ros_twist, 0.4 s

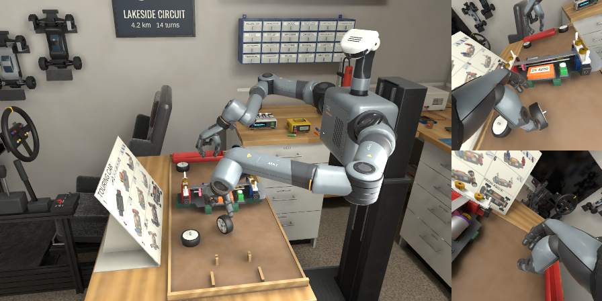R 603 -131 135, 0 -1 -100, 99 -14 0, 31, tips 17 23 123, 26 71 125, 6 70 124, -13 40 67. L 583 229 105, -21 -13 -97, -52 85 0, 75, tips 16 -1 123, 28 -92 125, 6 -92 124, -13 -40 66. Base. Camera 670 1166 737, -10 -91 -41, -99 10 1

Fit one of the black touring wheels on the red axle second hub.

right_twist: {linear: {x: 0.000, y: 0.000, z: 0.000}, angular: {x: 0.00, y: 0.00, z: 0.00}}
right_gripper: {position: 0.031}
right_thumb: {thumb_x: 0.000, thumb_y: 0.000, thumb_z: 0.000}
right_index: {index_x: 0.000, index_y: 0.000, index_z: 0.000}
right_middle: {middle_x: 0.000, middle_y: 0.000, middle_z: 0.000}
right_ring: {ring_x: 0.000, ring_y: 0.000, ring_z: 0.000}
left_twist: {linear: {x: 0.012, y: 0.003, z: -0.012}, angular: {x: -0.32, y: 0.48, z: -0.01}}
left_gripper: {position: 0.075}
left_thumb: {thumb_x: 0.000, thumb_y: 0.000, thumb_z: 0.000}
left_index: {index_x: 0.000, index_y: 0.000, index_z: 0.000}
left_middle: {middle_x: 0.000, middle_y: 0.000, middle_z: 0.000}
left_ring: {ring_x: 0.000, ring_y: 0.000, ring_z: 0.000}
cmd_vel: {linear: {x: 0.000, y: 0.000}, angular: {z: 0.000}}
